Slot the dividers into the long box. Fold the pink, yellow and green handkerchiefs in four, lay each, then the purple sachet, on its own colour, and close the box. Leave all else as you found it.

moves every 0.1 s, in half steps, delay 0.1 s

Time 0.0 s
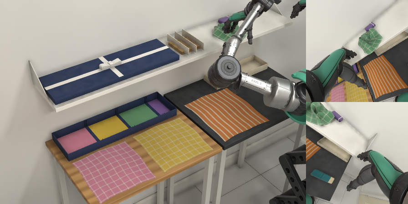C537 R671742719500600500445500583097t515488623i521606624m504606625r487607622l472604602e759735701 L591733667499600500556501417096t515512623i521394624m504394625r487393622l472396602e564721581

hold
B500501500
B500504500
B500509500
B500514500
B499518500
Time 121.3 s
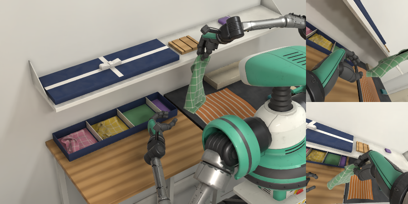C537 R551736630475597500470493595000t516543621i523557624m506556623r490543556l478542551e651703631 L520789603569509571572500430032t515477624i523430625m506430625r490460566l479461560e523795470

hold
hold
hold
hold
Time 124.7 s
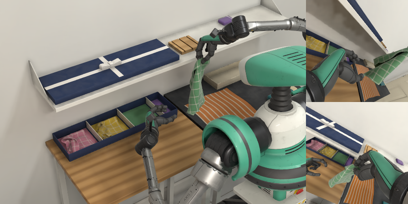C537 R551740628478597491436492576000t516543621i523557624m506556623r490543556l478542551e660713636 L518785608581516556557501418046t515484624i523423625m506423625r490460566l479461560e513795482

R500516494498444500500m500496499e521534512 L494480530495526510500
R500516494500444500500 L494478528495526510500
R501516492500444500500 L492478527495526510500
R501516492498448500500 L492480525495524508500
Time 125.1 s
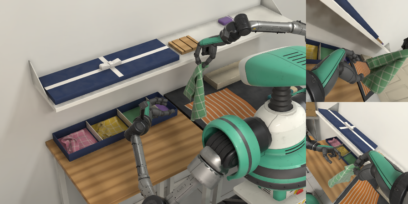C537 R551743627483597483411493545000t516543621i523557624m506555623r490543556l478542551e663720639 L517781614589523540541502409046t515484624i523423625m506423625r490460566l479461560e505794495

R498514494498452502500 L494482524495520508500
R498512494500462502500t500509497 L497486520496516506500
R500510496500470500500 L497488516498514506500
R500506496500480500500i499494498 L499492510498510504500
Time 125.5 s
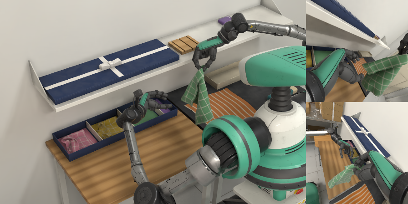C537 R551746625489597478402492516000t516543622i523557624m506555624r490543556l478542551e661725641 L516778618592529526527500404046t515484624i523423625m506423625r490460566l479461560e502792505

R500504498500486500500i499493498 L500494506
Rm499496498 L500496502500502502500
L500498500
hold
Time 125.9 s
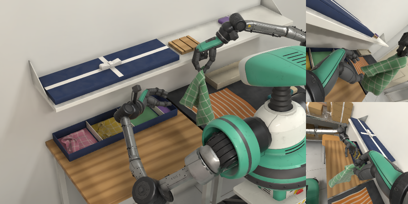C537 R551747625491597477401493508000t516543622i523557625m506555624r490543556l478542551e660727641 L516777619593531522523500403046t515484624i523423625m506423625r490460566l479461560e501791507

hold
hold
hold
R500498498
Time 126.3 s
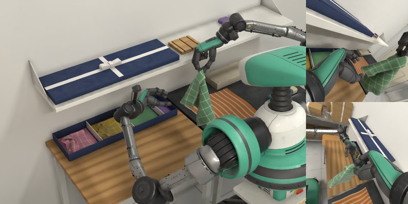C537 R551747625491597477401493508000t516543622i523556625m505555624r490543556l478542551e660727641 L516777619593531522523500403046t515484624i523423625m506423625r490460566l479461560e501791507

hold
hold
hold
hold
hold
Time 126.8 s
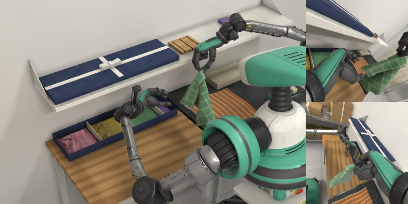C537 R551747625491597477401493508000t516543622i523556625m505555624r490543556l478542551e660726641 L516777619593531522524500403046t515484624i523423625m506423625r490460566l479461560e501791507

hold
hold
hold
R500500500500504500500 L502500500500496498500t500494500i500505500m500505500
R500500500500510500500 L506502498500492498500
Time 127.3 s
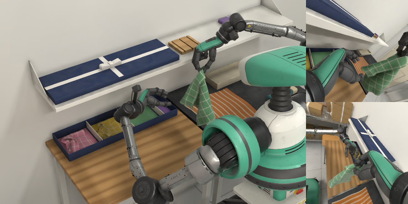C537 R551747625491597477401493509000t516543622i523556625m505555624r490543556l478542551e660726641 L516777619592530523524500403044t515483624i523424625m506424625r490460566l479461560e501791507

R502498502500518500500 L510502497502486498500i500505500m500505500
R502498504500524500500e515484493 L514504497502480498500i500501500m500501500
R502498504500534500500 L520508497502472496500t500493499i500503500m500503499r500499498l500500498
R502500504500542500500 L526512496502468496500t500499500i500501500m500501500r500499500l500500499
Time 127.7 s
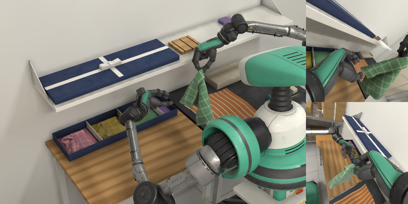C537 R551747626486597479405493529000t516543622i523556625m505555624r490543556l478542551e662723640 L519779619588528539540501408031t515475624i523429625m506429625r490460565l479461559e503792500

R502500504502548500500 L528512496502462494500t500494499i500504499m500504499r500500499
R504498504502550500500 L530512496502460494500t500502500i501500500m500500501r500500501l500500501
R502498504500550500500 L532510496502462494500i500499500
R502500506500546500500 L532508496504466494500t500503501
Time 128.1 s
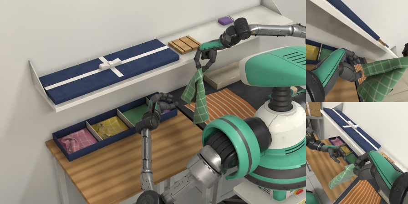C537 R551747627480597485418492556000t516543622i523556625m505555624r490543556l478542551e663719638 L524781619577525559560500420030t515475624i524430625m506430625r490460566l479461559e505791489

R502500506500540500500e489474491 L526508498504470494500
R502500504500532500500 L520506499502476496500
R500498502500522500500 L512504499500482498500e550544502
R500500500500514498500 L508504499500488498500
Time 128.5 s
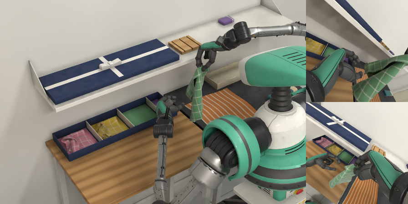C537 R551747628477597489433492574000t516543622i523556625m505555624r490543556l478542551e661715637 L528782620566521572573500432032t515476625i523429625m506430626r490459566l479461559e515800487

hold
hold
hold
hold
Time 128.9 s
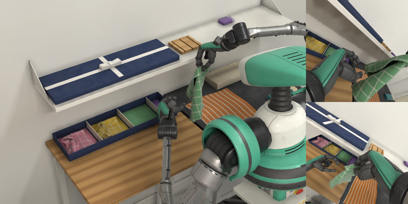C537 R551747628478597490435493576000t516543622i523556625m505555624r490543556l478542551e660714636 L528782620565520573575500434032t515476625i523429625m506430626r490459566l479461559e517802487

hold
hold
hold
hold
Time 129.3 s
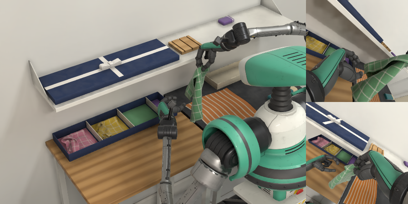C537 R551747628478597490435493576000t516543622i523556625m505555624r490543556l478542551e660714636 L528782620565520573575500434032t515476625i523429625m506430626r490459566l479461559e517802487

hold
hold
hold
hold
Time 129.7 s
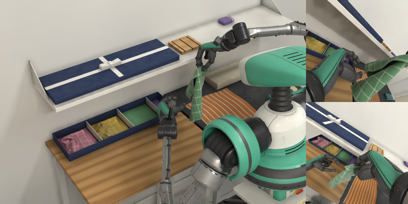C537 R551747628478597490435493576000t516543622i523556625m505555624r490543556l478542551e660714636 L528782620565521573575500434032t515476625i523429625m506430626r490459566l479461559e517802487

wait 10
L502500502
L509502509
L519506517502500500500
L532512528504502498500
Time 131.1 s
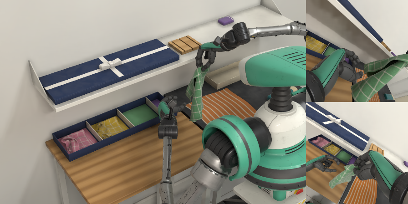C537 R551747628478597490435493576000t516543622i523556625m505555624r490543556l478542551e660714636 L530783621565520573575500434032t515476625i523429625m506430626r490459566l479461559e519804489

L542514535
L540512535502502498500
L534510531
L526508526
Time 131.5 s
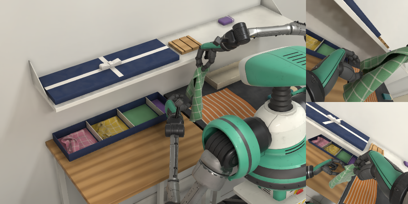C537 R552747628478597490435493576000t516543622i523556625m505555624r490543556l478542551e660714636 L537785628566518573574500433032t515476625i523429625m506430626r490459566l479461560e524809497

L524506524
L519504519
L513502513
L508502507
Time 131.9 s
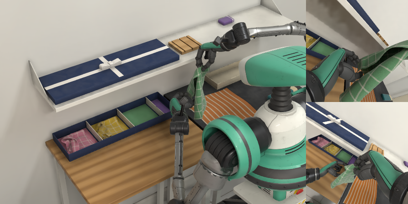C537 R552747628478597490435493576000t516543622i523556625m505555624r490543556l478542551e660714636 L541786632566518573574500433032t515476625i523429625m506430626r490459566l479461560e528812502

hold
hold
hold
hold
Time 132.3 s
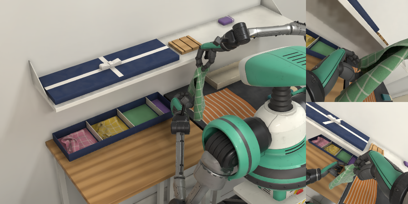C537 R551747628478597490435493576000t516543622i523556625m505555624r490543556l478542551e660714636 L542787633566518573574500433032t515476625i523429625m506430626r490459566l479461560e528812502

hold
hold
hold
hold
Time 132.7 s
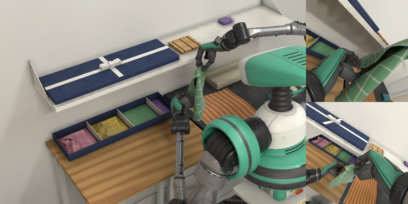C537 R552747628478597490435493576000t516543622i523556625m505555624r490543556l478542551e660714636 L542787633566518573574500433032t515476625i523429625m506430626r490459566l479461560e528812502

hold
L500500500504494496500
L502500502506486494500
L506500504509478493500
L508500505511474491500
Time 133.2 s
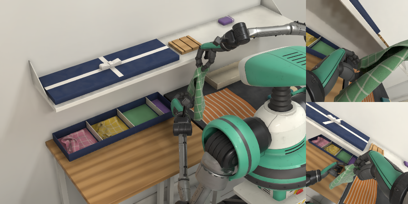C537 R551747628478597490435493576000t516543622i523556625m505555624r490543556l478542551e660714636 L542787634559512580581500441032t515476625i523429625m506430626r490459566l479461560e538815502

L506500502511476491500e590520501
L504500502509480493500e560510500
hold
L502500500502496498500
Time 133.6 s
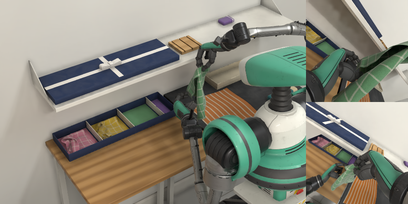C537 R552747628478597490435493576000t516543622i523556625m505555624r490543556l478542551e660714636 L542786634550505587587500450032t515476625i523429625m506430626r490459566l479461560e551818503

L500500500
hold
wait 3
L500496500t500498500m500502500
Lt500494500i500504501m500506500e488498501
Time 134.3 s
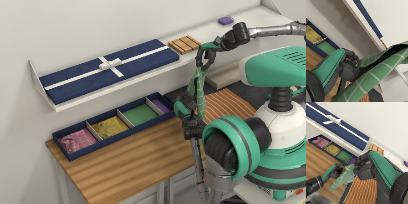C537 R551747628478597490435493576000t516543622i523556625m505555624r490543556l478542551e660714636 L542786634549505587587500451032t515476625i523429625m506430626r490459566l479461560e552818503

L498494502
Lt500495500i500505500m500506500e482498501
Lt500495500i500507500m500506500
Lt500496500i500507500m500506500
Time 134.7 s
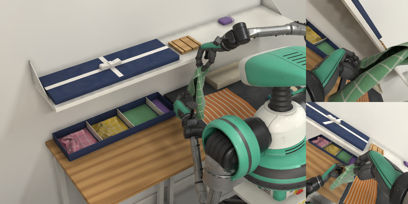C537 R552747628478597490435493576000t516543622i523556625m505555624r490543556l478542551e660714636 L542786635549505587587500451020t515470625i523434626m506437626r490459566l479461560e549818503

Lt500495500i500506500m500506500
Lt500495500i500507500m500506500
Lt500495500i500507500m500506500
Lt500495499i500507499m500506499
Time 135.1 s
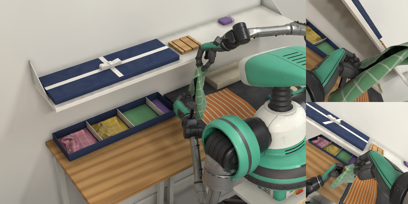C537 R552747628478597490435493576000t516543622i523556625m505555624r490543556l478542551e660714636 L542786635549505587587500451004t515464625i524443626m506445626r490459566l479461560e549818503

Lt500495500i500508499m500506499
Lt500495500i500507499m500506500
hold
Lt500492499i499505498m500504499
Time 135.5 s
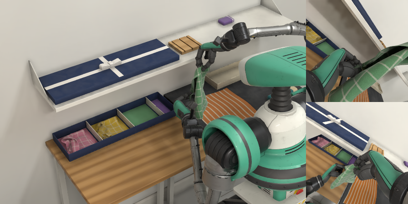C537 R552747628478597490435493576000t516543622i523556625m505555624r490543556l478542551e660714636 L542786635549505587587500451000t515462625i524449626m506450626r490459566l479461560e549818503

Lt500494498i499502499
Lt501487496i498505498m499506496r500500499l500500499
Lt502481493i497508497m499510495r500500497l501500497
Lt503479492i497509497m499511494
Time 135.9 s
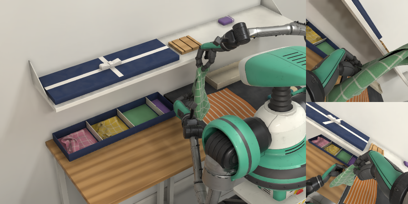C537 R552747628478597490435493576000t516543622i523556625m505555624r490543556l478542551e660714636 L542786635549505587587500451000t514461625i524451625m507450626r490459565l479461558e549818503

Lr500500497l501499497
Lr500500497l501500497
Lt502479492i497508497l500500498
Lr500500497l500500498
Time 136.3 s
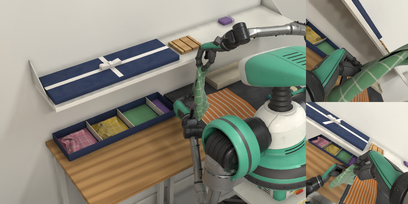C537 R552747628478597490435493576000t516543622i523556625m505555624r490543556l478542551e660714636 L542786635549505587587500451000t514461625i523452625m508451626r490460561l479461555e549818503

Lr500500497l500500498
Ll500499498
Lr500499498l500499498
hold
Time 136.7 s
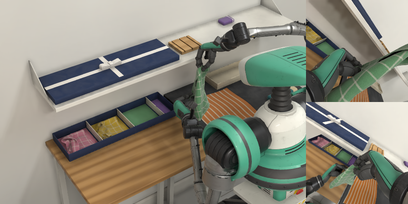C537 R552747628478597490435493576000t516543622i523556625m505555624r490543556l478542551e660714636 L542786635549505587587500451000t514461625i523452625m508451626r490460558l479460552e549818503

Lr499499498l500499499
Lr499499499
Ll500499499
Lr500498499
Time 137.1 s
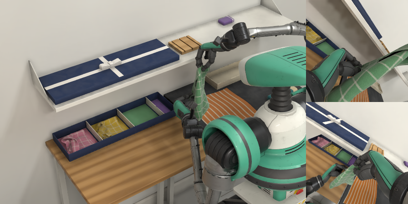C537 R552747628478597490435493576000t516543622i523556625m505555624r490543556l478542551e660714636 L542786635549505587587500451000t514461625i523452625m508451626r490458556l478458551e549818503

hold
R500500498 L496498496498502504500
R502502494498502500500 L487496485493506510500
R505504488496504498500 L472492470489512517500
R507508482492506493500 L456490451482518527500
